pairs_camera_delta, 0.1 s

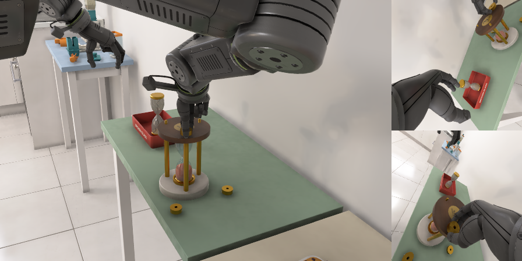R -20 -2 849, -2 91 41, 3 -41 91, 20, tips 13 23 104, 20 56 105, 5 55 105, -8 35 47, -18 35 43. L -241 -178 1053, -4 73 69, -100 3 -9, 50, tips 13 -7 105, 20 -71 106, 5 -70 105, -8 -34 56, -18 -32 50. Base. Camera 533, 1 -91 -42

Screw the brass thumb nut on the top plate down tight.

R: position x=+1 y=-1 z=+1 rotation rx=+0.2 ry=+26.2 rz=+11.7 grip=-15 thumb thumb_x=+1 thumb_y=+15 thumb_z=-4 index index_x=-1 index_y=-9 index_z=-3 middle middle_x=+0 middle_y=-7 middle_z=-2 ring ring_x=+0 ring_y=+1 ring_z=+0 little little_x=+1 little_y=-1 little_z=+0 | L: position x=+0 y=+0 z=+0 grip=+1 thumb thumb_x=+0 thumb_y=+0 thumb_z=+0 index index_x=+0 index_y=+1 index_z=+0 middle middle_x=+0 middle_y=+1 middle_z=+0 ring ring_x=+0 ring_y=+0 ring_z=+0 little little_x=+0 little_y=+0 little_z=+0 | base forward=+0 left=+0 turn_left=+0.0
